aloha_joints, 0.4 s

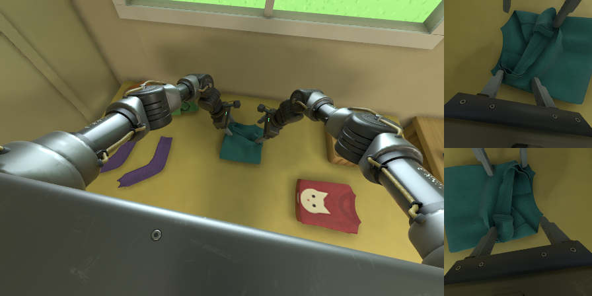R joints 63 5 -89 35 -49 5 23, 641 -54 848, 12 42 -90, 99 2 14, 89. L joints 61 5 -78 30 -54 1 14, 642 78 843, 11 -42 -90, -99 -1 -12, 60. Torso joints 887. Base. Head 12 60. Camera 115 13 1565, 49 10 -87, 20 -98 0
[1.064, 0.090, -1.364, 0.519, -0.950, 0.020, 0.249, 0.55, 1.103, 0.083, -1.547, 0.618, -0.862, 0.086, 0.403, 0.81, 0.887, 0.000, 0.000, 0.000, 0.202, 1.050]

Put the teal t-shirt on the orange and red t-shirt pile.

[1.064, 0.090, -1.364, 0.519, -0.950, 0.020, 0.249, 0.55, 1.093, 0.123, -1.525, 0.709, -0.855, 0.033, 0.424, 0.86, 0.887, 0.000, 0.000, 0.000, 0.201, 1.050]
